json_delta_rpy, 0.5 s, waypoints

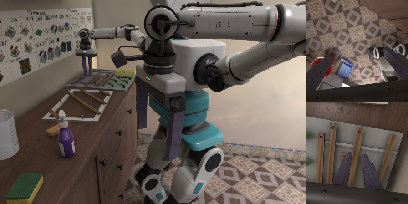R 263 -715 80, 0 0 -100, 80 -60 0, 25. L 364 347 238, 0 0 -100, 0 -100 0, 128. Base. Camera 592 710 529, -47 -78 -42, -87 50 4

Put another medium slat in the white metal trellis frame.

{"right": {"position": {"x": -37.8, "y": -46.4, "z": -19.4}, "rotation": {"roll": 0.0, "pitch": 0.1, "yaw": -0.5}}, "left": {"position": {"x": 0.1, "y": 0.0, "z": 0.0}}}
